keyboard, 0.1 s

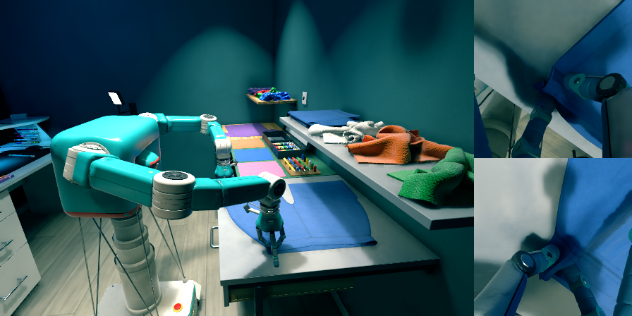R 85 533 658, -1 100 0, 100 1 10, 7, tips 0 -1 124, 93 0 111, 0 19 123, -93 0 111. L -76 533 1076, 0 100 -1, 100 0 10, 11, tips 0 22 124, 95 0 110, 0 -3 125, -95 0 110. Base. Camera 1298, -1 33 94, 100 3 0

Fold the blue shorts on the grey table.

R> x7 thumb 0 8 -8 index -3 0 2 middle 0 -11 -12 ring 3 0 2 L> r1 x11 thumb 0 -9 -4 index -1 0 1 middle 0 10 -10 ring 1 0 1
